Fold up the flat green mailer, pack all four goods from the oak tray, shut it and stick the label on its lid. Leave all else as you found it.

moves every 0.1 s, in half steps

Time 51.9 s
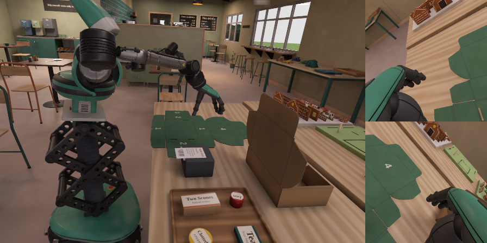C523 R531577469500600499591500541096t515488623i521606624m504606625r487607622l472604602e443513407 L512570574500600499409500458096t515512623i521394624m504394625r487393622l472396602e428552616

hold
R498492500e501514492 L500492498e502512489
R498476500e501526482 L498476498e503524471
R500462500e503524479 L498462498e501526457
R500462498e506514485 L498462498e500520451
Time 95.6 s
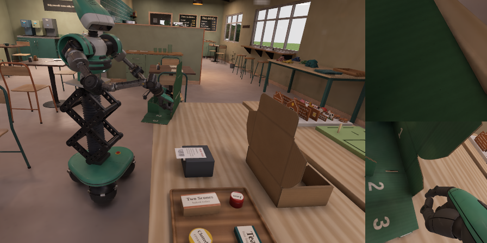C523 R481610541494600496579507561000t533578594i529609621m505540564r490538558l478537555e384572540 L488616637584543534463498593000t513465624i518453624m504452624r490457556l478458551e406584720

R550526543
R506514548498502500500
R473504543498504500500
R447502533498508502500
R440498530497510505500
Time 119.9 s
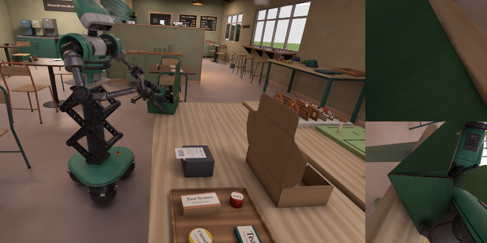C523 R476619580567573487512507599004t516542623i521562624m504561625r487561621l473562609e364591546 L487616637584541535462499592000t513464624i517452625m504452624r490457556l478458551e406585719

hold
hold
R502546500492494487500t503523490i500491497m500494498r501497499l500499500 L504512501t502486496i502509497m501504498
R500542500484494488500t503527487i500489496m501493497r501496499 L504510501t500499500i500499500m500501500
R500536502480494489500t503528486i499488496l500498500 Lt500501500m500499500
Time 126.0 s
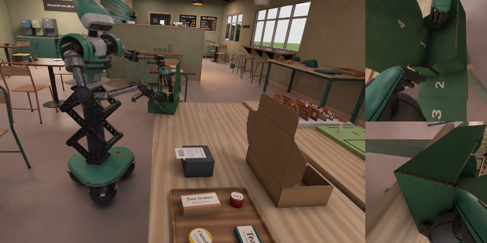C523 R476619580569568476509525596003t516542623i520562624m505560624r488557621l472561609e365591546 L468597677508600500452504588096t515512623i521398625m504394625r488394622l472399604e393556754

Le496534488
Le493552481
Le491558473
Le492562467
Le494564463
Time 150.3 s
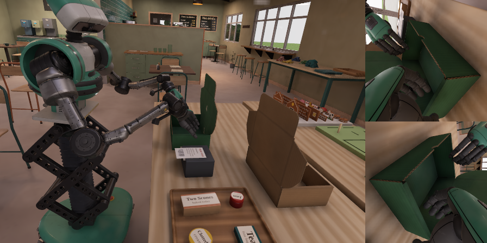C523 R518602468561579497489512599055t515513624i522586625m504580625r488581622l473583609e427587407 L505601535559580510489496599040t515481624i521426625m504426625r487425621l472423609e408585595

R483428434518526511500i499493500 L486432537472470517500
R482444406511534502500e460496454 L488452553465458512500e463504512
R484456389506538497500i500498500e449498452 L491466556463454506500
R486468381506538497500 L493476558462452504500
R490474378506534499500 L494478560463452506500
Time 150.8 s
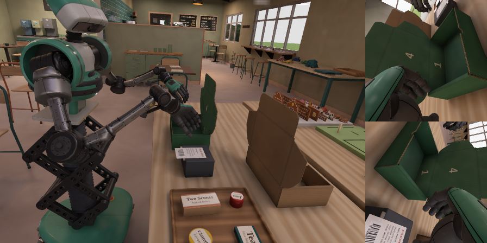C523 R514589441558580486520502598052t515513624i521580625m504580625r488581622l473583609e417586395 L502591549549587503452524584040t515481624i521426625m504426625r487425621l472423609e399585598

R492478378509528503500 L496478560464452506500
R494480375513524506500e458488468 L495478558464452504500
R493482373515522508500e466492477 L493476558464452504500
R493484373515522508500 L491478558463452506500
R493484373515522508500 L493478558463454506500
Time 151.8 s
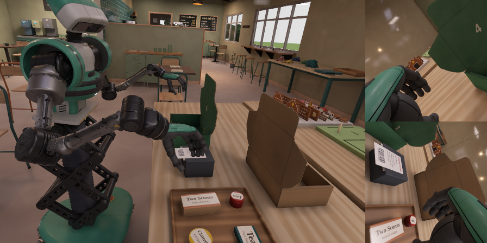C523 R508580375543590491557481580052t515513624i521580625m504580625r488581622l473583609e406577382 L500582571546588488415547522040t515481624i521426625m504426625r487425621l472423609e386594590

R494482375515522508500
R493482373515522508500
R493482373513520506500
R494482375513520506500
R496486412509516505500
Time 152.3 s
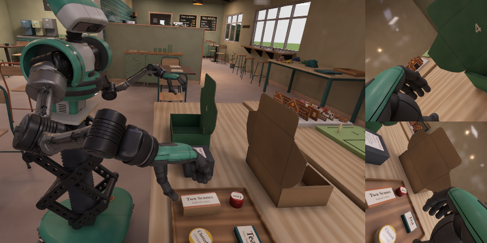C523 R506575343537593497572474565052t515513624i521580625m504580625r488581622l473583609e411565376 L500582571546588488415547522040t515481624i521426625m504426625r487425621l472423609e386594590

R497494460505508503500
hold
hold
hold
hold
hold
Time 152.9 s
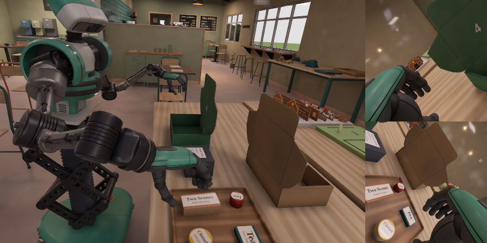C523 R506575341536593497573474563052t515513624i521580625m504580625r488581622l473583609e413562375 L500582571546588488415547522040t515481624i521426625m504426625r487425621l472423609e386594590

R500498502 L498496498
hold
hold
hold
R523516531501512508500t500496500i500504500m500504500r500504500l500504500
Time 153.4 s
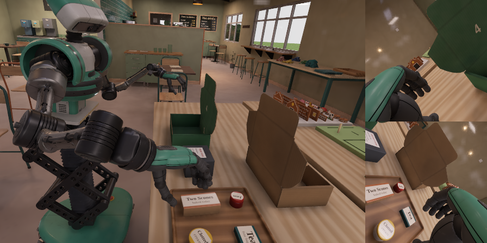C523 R506575341535594497574474563052t515513624i521580625m504581625r488581622l473583609e413562375 L500582570546588488415547522040t515481624i521426625m504426625r487425621l472423609e386594590

R549532563505524515500t500491500i500510500m500510500r500510500l500507500 L497500507
R564540581507530519500t500488500i500512500m500512500r500513500l500509498 L482502539
R564538581507532517500r500509500 L466502577
R562538579507532517500l500505498 L455500595
R560538579507530517500 L453498597e461490508
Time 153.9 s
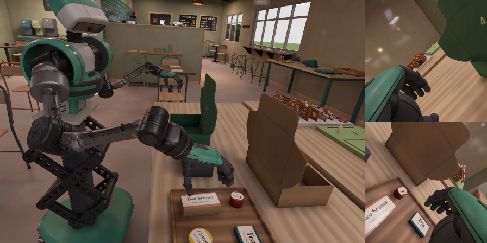C523 R521586361517598495591486539077t515501624i521593625m504593625r488594622l473594607e418567380 L493582586546588488415547522040t515481624i521426625m504426625r487425621l472423609e378592593

R561538577507530519500 L455500597e468492505
R563540577507530519500 L460502590e476492504
R563540577507530517500 L475500557
R559536573507528515500
R536522547504518510500 L498500502
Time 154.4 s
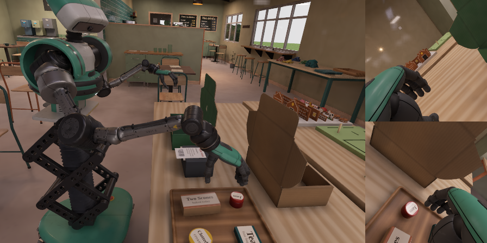C523 R537596380500600500599500513077t515500624i521593625m504593625r488594622l473594607e432568390 L486582601546588488415547522040t515481624i521426625m504426625r487425621l472423609e373590593

R513506516501508504500
R500500500
hold
B500499500
B503492500
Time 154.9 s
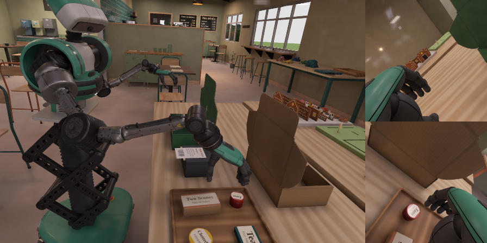C523 R537597381500600499599500511077t515500624i521593625m504593625r488594622l473594607e434568391 L486582601546588488415547522040t515481624i521426625m504426625r487425621l472423609e373590593

B509478500
B515463500
B519452499
B521449499
B520451500
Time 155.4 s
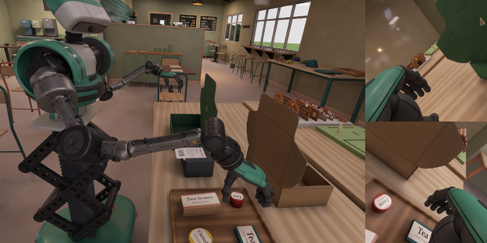C523 R547597359500600500599500511077t515500624i521593625m504593625r488594622l473594607e442568373 L496581579546588488415547523040t515481624i521426625m504426625r487425621l472423609e382590575

B516461500
B510474500
L495500507498500500500
hold
hold
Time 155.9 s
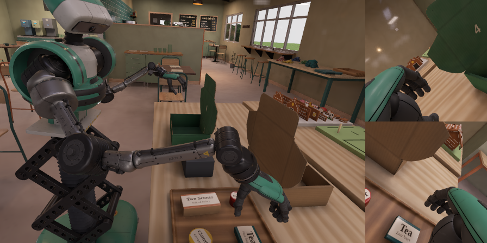C523 R551597351500600499599500511077t515500624i521593625m504593625r488594622l473594607e447568361 L500582571545588488415547522040t515481624i521426625m504426625r487425621l472423609e387590564

hold
hold
hold
hold
hold
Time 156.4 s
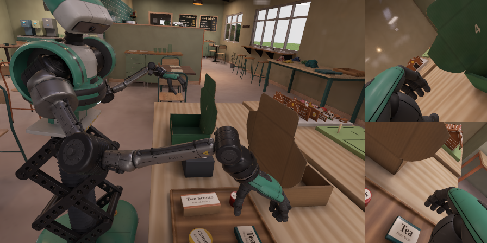C523 R551597351500600499599500511077t515500624i521593625m504593625r488594622l473594607e447568362 L500582570545588488415547522040t515481624i521426625m504426625r487425621l472423609e387590564

hold
hold
R500504498
R500526498
R498550500500502500500
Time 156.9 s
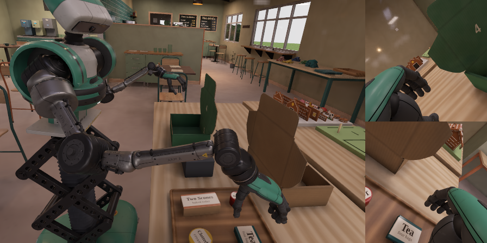C523 R551600351500600499599500511077t515500624i521593625m504593625r488594622l473594607e447569362 L500582570545588488415547522040t515481624i521426625m504426625r487425621l472423609e387590564

R496564503500504500500
R496566501
R498562500502502500500
R498556500502502500500
R498548500
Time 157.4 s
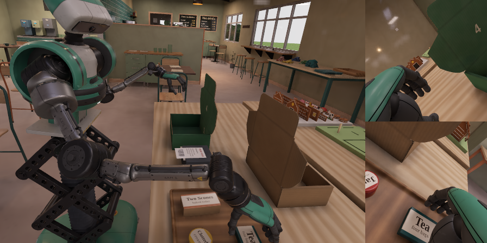C523 R550616351500600500600500509077t515500624i521593625m504593625r488594622l473594607e445574364 L500582571545588488415547522040t515481624i521426625m504426625r487425621l472423609e387590564

R498540500
R500522500
R500508500
hold
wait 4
R498498500
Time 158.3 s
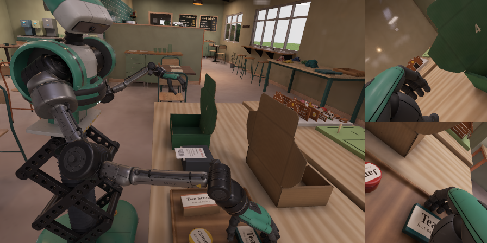C523 R550620351500600500600500509077t515500624i521593625m504593625r488594622l473594607e445575365 L500582571545588488415547522040t515481624i521426625m504426625r487425621l472423609e387590564

hold
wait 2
R502498500t500507500i500494500m500495500r500495500l500489502
hold
R502500500t500507500i500494500m500495500l500490502
R502500500t500506500i500494500m500495500r500495500l500493500
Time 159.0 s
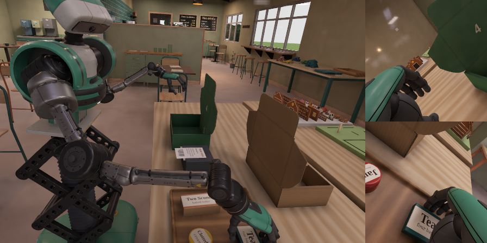C523 R550620351500600500600500509066t515507624i521587625m504588625r488589622l473584609e445575365 L500582571545588488415547522040t515481624i521426625m504426625r487425621l472423609e387590564

Rt500506500i500494500m500495500r500495500
R502498500t500506500i500495500m500495500r500495500l500496500
Rt500505500i500495500m500495500r500495500l499494500
Rt500504500i500495500m500495500r500495500
Rt500499500i501500500m500495500r500495500l500495500
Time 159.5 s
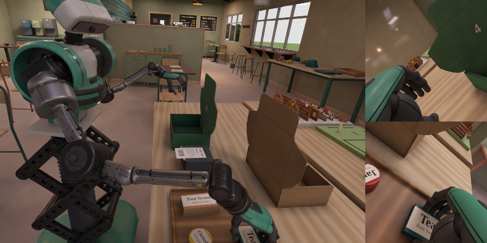C523 R550620351500600500600500509053t515512624i521580625m504581625r488582622l472575609e445575365 L500582571545588488415547522040t515481624i521426625m504426625r487425621l472423609e387590564

Rt500503500i500499500m500501500r500495500l500504500
Rt501508500i500498500m500501500r500499500
Rt501514499i500495500m500500499l500504500
Ri500494500m500498500r500498499
Ri500492499m500496500l500499500
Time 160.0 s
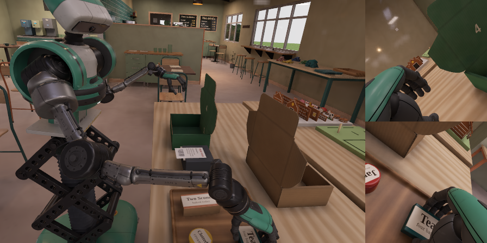C523 R550620351500600500600500509051t516514624i521580626m504581625r487581622l472578609e445575365 L500582571545588488415547522040t515481624i521426625m504426625r487425621l472423609e387590564

Rt500511499
hold
R500492500t499511499
R500458500
R500420502
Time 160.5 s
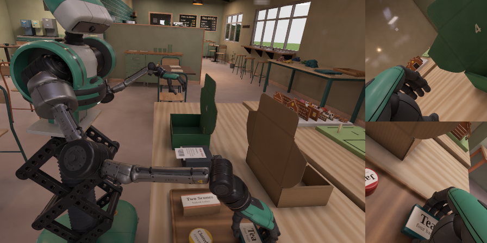C523 R551614351500600500600500509051t515514624i521579625m504580625r487580621l472577609e445574365 L500582570545588488415547522040t515481624i521426625m504426625r487425621l472423609e387590564

R496400511500496500500
R488406526500490500500
R475432559500480500500
R462462591500468500500
R456484613500462500500
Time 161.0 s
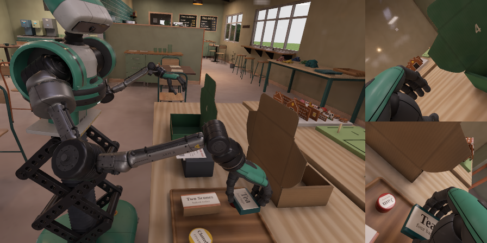C523 R545597365501600499597499526051t515514624i521579625m504580625r487580621l472577609e443573361 L500582571545588488415547522040t515481624i521426625m504426625r487425621l472423609e387590564

R452494617500460502500
R453498619502458502500
R453498619502458502500
R453500619502458502500
R453500621500458500500
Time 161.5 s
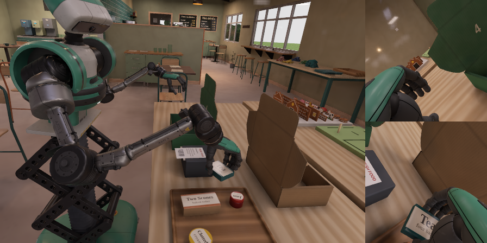C523 R533596396500600499581500559051t515514624i521579625m504580625r487580621l472577609e439578364 L500582571545588488415547522040t515481624i521426625m504426625r487425621l472423609e387590564

R451500622500458500500
R453498619502458500500
R453498619502458502500
R453498619502458502500
R453498619500460502500
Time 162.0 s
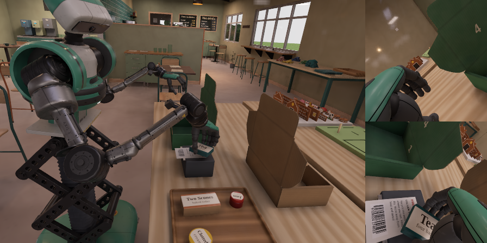C523 R521596428500600500553500585051t515514624i521579625m504580625r487580621l472577609e443582371 L500582571545588488415547522040t515481624i521426625m504426625r487425621l472423609e387590564

R455498619500460500500
R457502619502458500500
R459504618502458500500
R461506620500460500500
R461506620500460500500
